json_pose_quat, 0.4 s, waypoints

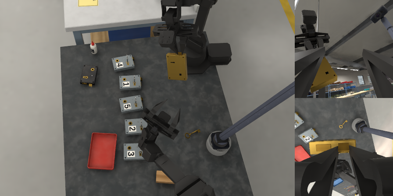R 191 -203 429, -20 31 -93, -91 30 30, 15. L 227 -33 340, -47 -37 80, -79 59 -19, 54. Camera 364 483 1400, -4 -46 -89, -100 6 2
{"right": {"position": [0.191, -0.203, 0.429], "rotation": [0.005, -0.563, 0.805, 0.188], "gripper": 0.015}, "left": {"position": [0.227, -0.033, 0.340], "rotation": [0.834, 0.055, -0.311, 0.452], "gripper": 0.054}}

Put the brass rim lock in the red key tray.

{"right": {"position": [0.171, -0.185, 0.442], "rotation": [0.040, -0.697, 0.678, 0.229], "gripper": 0.004}}
